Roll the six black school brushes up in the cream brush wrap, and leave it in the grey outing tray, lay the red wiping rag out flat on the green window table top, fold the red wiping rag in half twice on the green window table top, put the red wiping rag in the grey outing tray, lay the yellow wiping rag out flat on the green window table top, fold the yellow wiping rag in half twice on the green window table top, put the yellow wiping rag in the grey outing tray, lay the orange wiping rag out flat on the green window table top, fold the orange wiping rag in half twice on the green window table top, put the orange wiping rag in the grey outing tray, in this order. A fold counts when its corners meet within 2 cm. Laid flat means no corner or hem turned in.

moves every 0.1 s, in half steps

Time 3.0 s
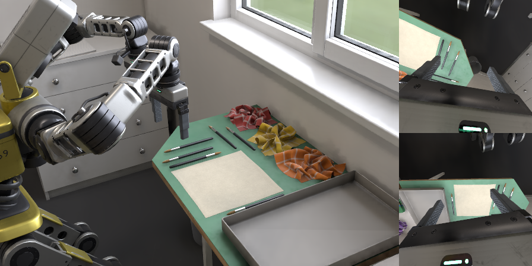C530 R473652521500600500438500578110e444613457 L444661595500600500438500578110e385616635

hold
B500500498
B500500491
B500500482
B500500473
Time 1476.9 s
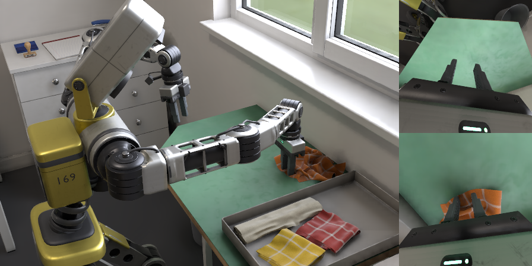C530 R557718564501600500461500592027e518654503 L473688603512599492548501588041e402632640

R500506500499500502494
hold
hold
hold
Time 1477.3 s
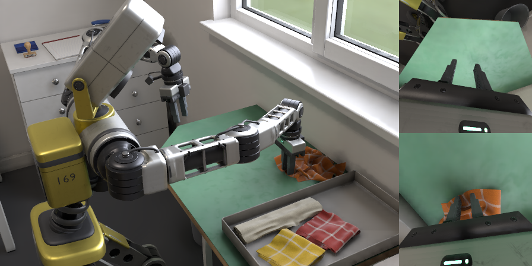C530 R557718564500600500461500592021e518654504 L472688603512599492548501588041e402632640

R500506500500500500495
hold
hold
hold
R498506499500500500495
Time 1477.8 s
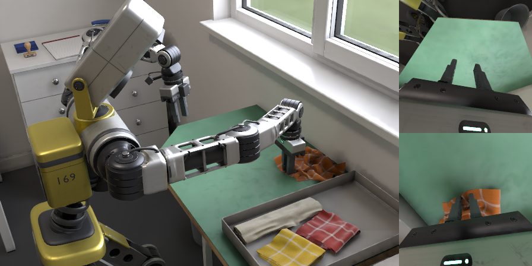C530 R557718564500600500461500592012e518654504 L473688603512599492548501588041e402632640

hold
hold
hold
R500506500499500502494
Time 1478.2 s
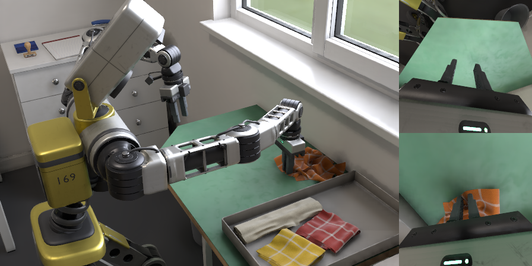C530 R557718564501600500461501592005e518654504 L473688603512599492548501588041e402632640

R500506500499500502494
hold
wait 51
R496500499
R491494497
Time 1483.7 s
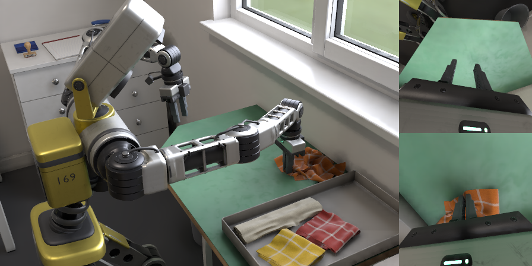C530 R557718563500600499461501592003e518654504 L473688603512599492548501588041e402632640

R489490496
R489486494
R487488495
R485490495
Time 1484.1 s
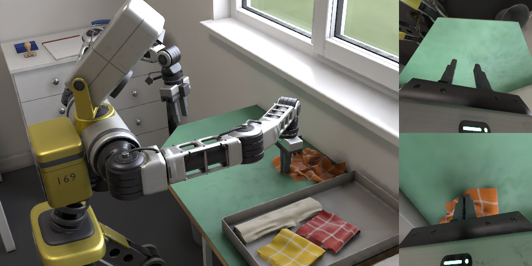C530 R554716562500600499461501592003e520652500 L473688603512599492548501588041e402632640

R483490494
R481490494
R479492493
R477494492502498501500
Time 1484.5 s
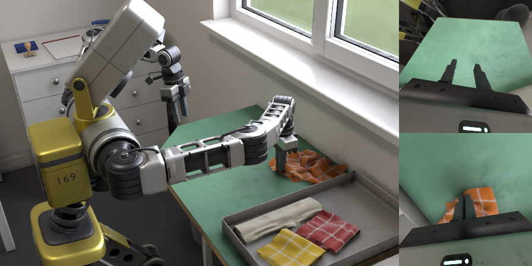C530 R550714561500600499461501592003e522650496 L473688603512599492548501588041e402632640

R477494494
R475492494
R471492492
R470494490
